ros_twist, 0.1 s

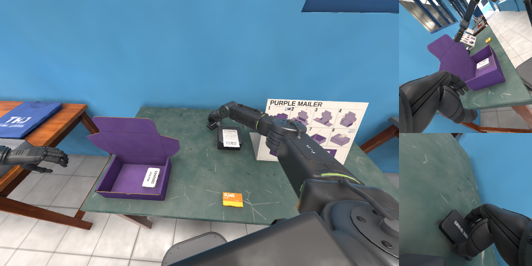R 693 -279 794, 10 -18 -98, 86 51 0, 47, tips 14 9 104, 18 69 105, 3 68 105, -11 67 102, -23 64 92. L 498 415 931, 3 -21 -98, -14 97 -21, 40, tips 12 -13 104, 18 -66 105, 4 -66 105, -10 -66 102, -23 -68 92. Base. Camera 131 -21 1374, 65 -19 -74, -27 -96 0

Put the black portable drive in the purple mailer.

right_twist: {linear: {x: 0.001, y: -0.001, z: 0.143}, angular: {x: 0.00, y: 0.00, z: 0.00}}
right_gripper: {position: 0.032}
right_thumb: {thumb_x: 0.000, thumb_y: 0.000, thumb_z: 0.000}
right_index: {index_x: 0.000, index_y: 0.000, index_z: 0.000}
right_middle: {middle_x: 0.000, middle_y: 0.000, middle_z: 0.000}
right_ring: {ring_x: 0.000, ring_y: 0.000, ring_z: 0.000}
right_little: {little_x: 0.000, little_y: 0.000, little_z: 0.000}
left_twist: {linear: {x: 0.000, y: 0.000, z: 0.000}, angular: {x: 0.00, y: 0.00, z: 0.00}}
left_gripper: {position: 0.040}
left_thumb: {thumb_x: 0.000, thumb_y: 0.000, thumb_z: 0.000}
left_index: {index_x: 0.000, index_y: 0.000, index_z: 0.000}
left_middle: {middle_x: 0.000, middle_y: 0.000, middle_z: 0.000}
left_ring: {ring_x: 0.000, ring_y: 0.000, ring_z: 0.000}
left_little: {little_x: 0.000, little_y: 0.000, little_z: 0.000}
cmd_vel: {linear: {x: 0.000, y: 0.000}, angular: {z: 0.00}}
